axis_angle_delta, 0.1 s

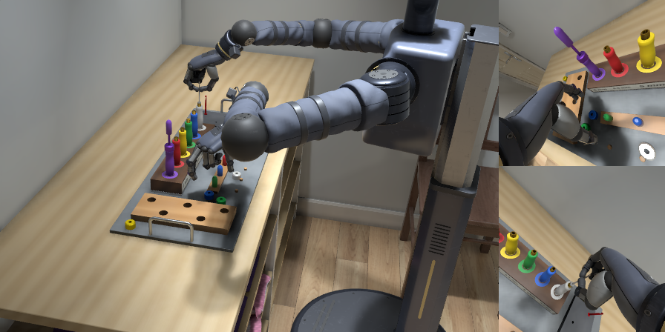R 639 -15 167, 12 4 -99, 92 38 12, 0, tips 18 37 106, 19 51 108, 6 44 68, -10 41 61, -21 40 55. L 462 252 85, -4 4 -100, -70 -71 0, 84, tips 15 4 125, 24 -94 126, 6 -97 125, -10 -40 66, -22 -40 59. Base. Camera -101 1437 854, 31 -81 -50, -92 -39 5

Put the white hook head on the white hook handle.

right position: 0.0 0.0 0.1; rotation: 0.48 -0.03 0.87 0.3; thumb: 0.0 -0.3 0.0; index: 0.0 0.3 0.0; middle: 0.0 0.0 0.0; ring: 0.0 0.0 0.0; little: 0.0 0.0 0.0
left position: -0.8 -4.3 0.0; rotation: 0.00 0.00 1.00 13.9; gripper: 6.6; thumb: 0.0 -1.1 0.0; index: 0.0 1.0 0.0; middle: 0.0 1.2 0.0; ring: 0.0 0.0 0.0; little: 0.0 0.0 0.0
base: 0.0 0.0 0.0
